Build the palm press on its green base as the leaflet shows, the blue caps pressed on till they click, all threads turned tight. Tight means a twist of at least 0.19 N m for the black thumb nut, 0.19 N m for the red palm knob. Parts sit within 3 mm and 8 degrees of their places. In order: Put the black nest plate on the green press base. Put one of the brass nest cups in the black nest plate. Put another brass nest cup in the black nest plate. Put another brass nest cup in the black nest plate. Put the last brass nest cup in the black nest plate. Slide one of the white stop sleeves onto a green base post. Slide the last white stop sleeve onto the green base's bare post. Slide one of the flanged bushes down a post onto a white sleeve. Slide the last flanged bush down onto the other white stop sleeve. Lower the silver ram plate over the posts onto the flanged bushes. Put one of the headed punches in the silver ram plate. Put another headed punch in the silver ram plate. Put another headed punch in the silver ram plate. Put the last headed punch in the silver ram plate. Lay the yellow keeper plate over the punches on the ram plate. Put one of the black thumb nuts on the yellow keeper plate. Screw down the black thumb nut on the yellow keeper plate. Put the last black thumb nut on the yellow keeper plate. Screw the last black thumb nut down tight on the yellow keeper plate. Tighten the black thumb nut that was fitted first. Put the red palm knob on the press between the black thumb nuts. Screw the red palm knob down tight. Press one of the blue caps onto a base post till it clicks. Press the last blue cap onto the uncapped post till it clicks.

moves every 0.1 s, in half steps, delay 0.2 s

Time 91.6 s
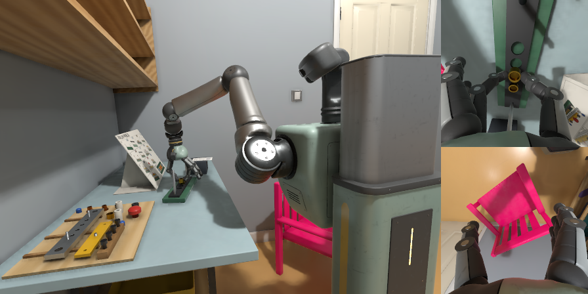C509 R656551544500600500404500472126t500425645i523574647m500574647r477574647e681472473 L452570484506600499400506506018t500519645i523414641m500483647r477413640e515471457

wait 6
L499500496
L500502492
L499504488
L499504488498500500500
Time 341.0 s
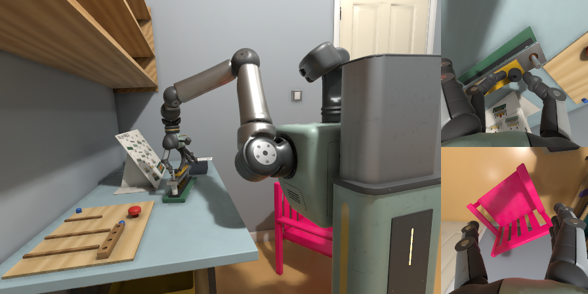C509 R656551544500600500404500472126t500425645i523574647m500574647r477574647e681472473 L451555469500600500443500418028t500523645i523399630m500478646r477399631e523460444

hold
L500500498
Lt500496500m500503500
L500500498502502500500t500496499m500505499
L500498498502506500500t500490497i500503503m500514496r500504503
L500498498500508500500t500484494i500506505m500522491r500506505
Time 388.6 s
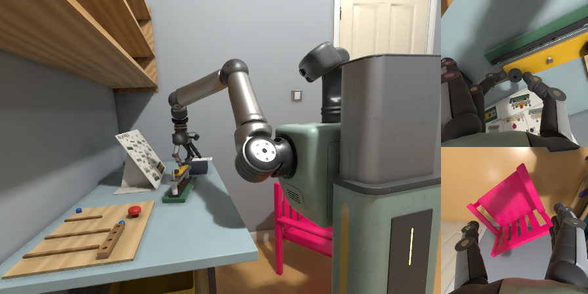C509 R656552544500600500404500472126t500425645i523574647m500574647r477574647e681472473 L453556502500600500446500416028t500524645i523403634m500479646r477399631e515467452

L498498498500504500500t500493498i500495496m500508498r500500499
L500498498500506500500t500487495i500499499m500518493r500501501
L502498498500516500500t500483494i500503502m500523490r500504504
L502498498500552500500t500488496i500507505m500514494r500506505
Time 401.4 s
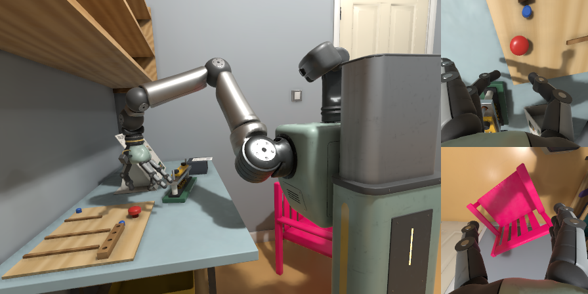C509 R656551544500600500404500472126t500425645i523574647m500574647r477574647e681472473 L426562428501600501401501514049t500534645i523400631m500467647r477398629e497468447

L490520473500492502500
L496514480498494500500
L498508490
hold
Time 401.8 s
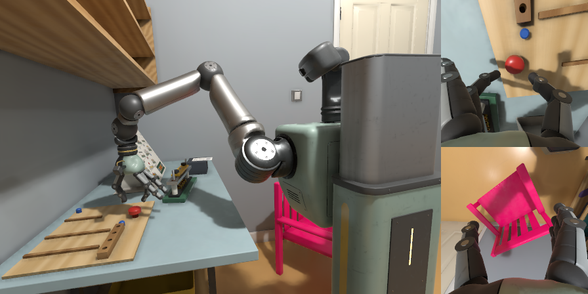C509 R656551544500600500404500472126t500425645i523574647m500574647r477574647e681472473 L424567422500600500400500507049t500534645i523400631m500467647r477398629e492469446

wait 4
L502500500
hold
hold
hold
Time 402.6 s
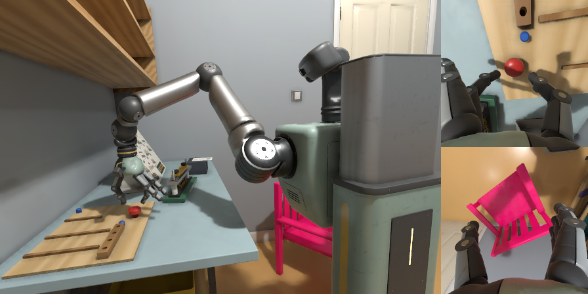C509 R656551544500600500404500472126t500425645i523574647m500574647r477574647e681472473 L424568422500600500400500507049t500534645i523400631m500467647r477398629e491470447

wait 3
L502510498
L503522497
L503530497
L500528498
L500522498
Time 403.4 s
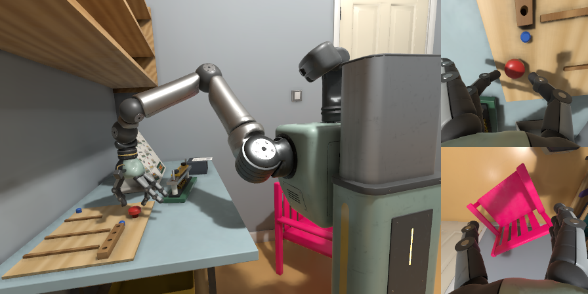C509 R656551544500600500404500472126t500425645i523574647m500574647r477574647e681472473 L424571422500600500400500507049t500534645i523400631m500467647r477398629e490472448

L502516498
hold
hold
L500498500
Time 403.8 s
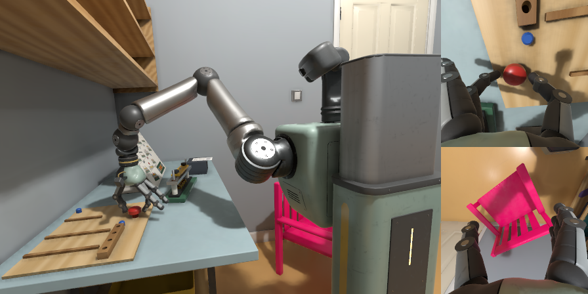C509 R656551544500600500404500472126t500425645i523574647m500574647r477574647e681472473 L424576422501600500400501507049t500534645i523400631m500467647r477398629e488473449

hold
Lt500498500i500498498m500502500
Lt500495500m500505500
hold
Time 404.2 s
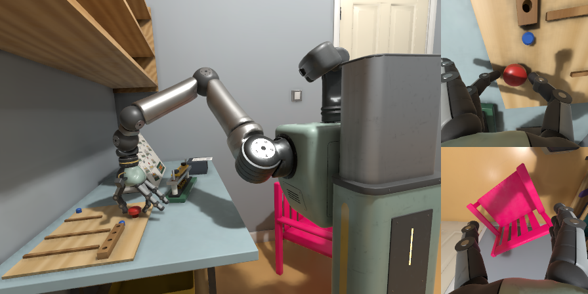C509 R656551544500600500404500472126t500425645i523574647m500574647r477574647e681472473 L424576422500600500400500507049t500534645i523400631m500467647r477398629e488473449

Lt500495500i500497497m500505500
Lt500495500m500505500
Lt500496499i500498498m500505499r500501501
Lt500495499i500501500m500507498r500504504
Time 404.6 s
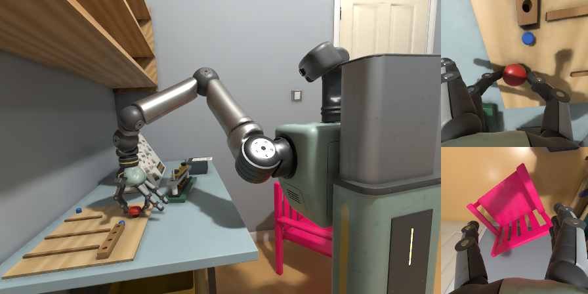C509 R656551544500600500404500472126t500425645i523574647m500574647r477574647e681472473 L424576422500600500400500507039t500529645i523401632m500472647r477398629e488473449

Lt500494499i500502502m500508498r500506505
Lt500495499i500502502r500506505
Li500501501r500506505
Li500501501r500506505
L502496498
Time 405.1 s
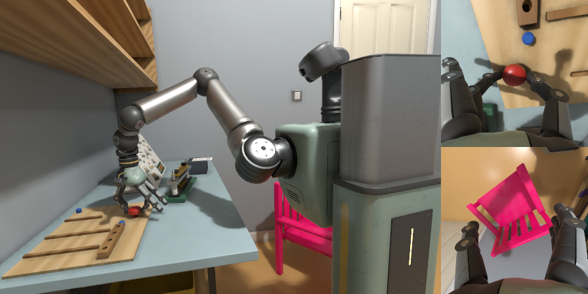C509 R656551544500600500404500472126t500425645i523574647m500574647r477574647e681472473 L424576422500600500400500507038t500528645i523405635m500473647r477403634e488473449

L503486503r500502501
L506472511e519482494
L511458522
L516446535
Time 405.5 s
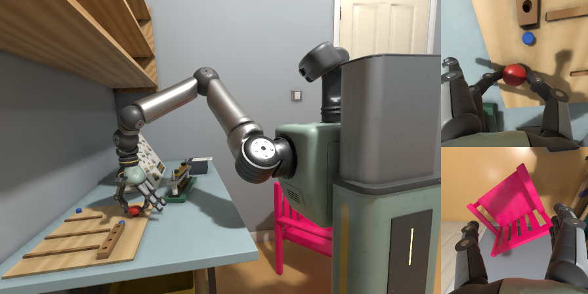C509 R656551544500600500404500472126t500425645i523574647m500574647r477574647e681472473 L424574423500600500400500507038t500528645i523406636m500473647r477409638e490472448

L523438550
L528430566502500500500
L533434577
L536442580
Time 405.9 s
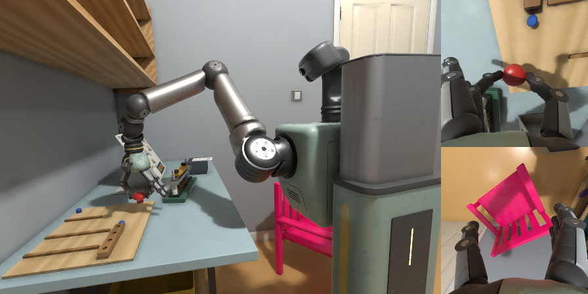C509 R656551544500600500404500472126t500425645i523574647m500574647r477574647e681472473 L428562432500600500400500506038t500528645i523406636m500473647r477412640e502466448

L536450584
L538458590
L538468594
L541476596e527494494
